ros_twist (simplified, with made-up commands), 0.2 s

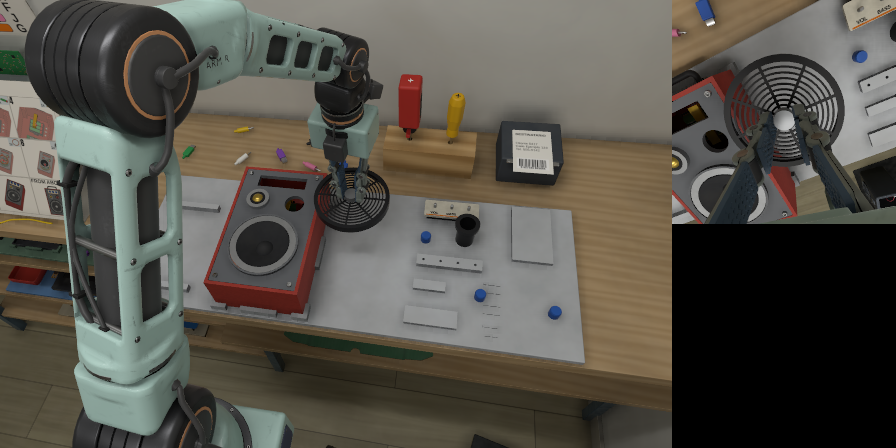R 501 -129 159, 1 0 -100, -19 -98 0, 22. Base. Camera -47 -259 862, 55 17 -82, 17 -98 -9

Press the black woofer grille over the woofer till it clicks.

twist: {linear: {x: -0.117, y: 0.181, z: 0.039}, angular: {x: 0.00, y: 0.00, z: 0.00}}
gripper: {position: 0.014}
cmd_vel: {linear: {x: 0.000, y: 0.000}, angular: {z: 0.00}}
